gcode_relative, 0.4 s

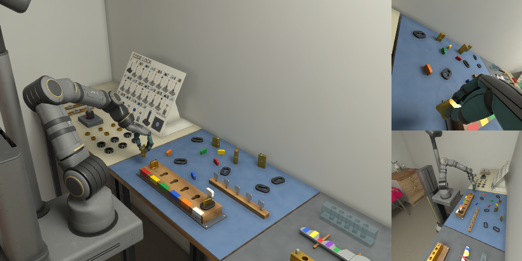R 373 190 78, 1 0 -100, 66 -75 1, 7, tips 13 30 105, 17 48 105, 3 52 106. Base. Camera -308 -900 823, 58 67 -47, 76 -65 1

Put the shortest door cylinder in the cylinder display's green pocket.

G91 G1 X-2.3 Y-44.3 Z35.2 A-0.5 B0.4 C30.2 S0.0
M100 (thumb) -0.1 3.4 -1.0
M100 (index) 0.2 -2.1 -0.3
M100 (middle) 0.7 -1.1 -0.1
